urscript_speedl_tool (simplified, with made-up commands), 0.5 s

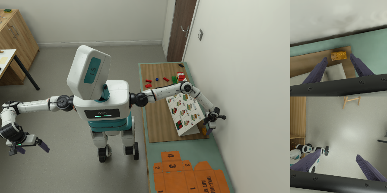R -620 1004 369, 0 100 0, -100 0 -8, 128. L 553 1265 670, 7 100 1, 5 0 -100, 81. Base. Camera 1336, 2 78 62, 100 -3 0

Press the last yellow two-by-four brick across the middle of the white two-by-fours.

right: speedl(in_tool([0.000, 0.000, 0.000, 0.00, 0.00, 0.00]), a=5)
right: rq_move(0)
left: speedl(in_tool([-0.003, 0.002, 0.035, 0.00, 0.00, 0.00]), a=5)
left: rq_move(93)
set_base([0.000, 0.000, 0.000])
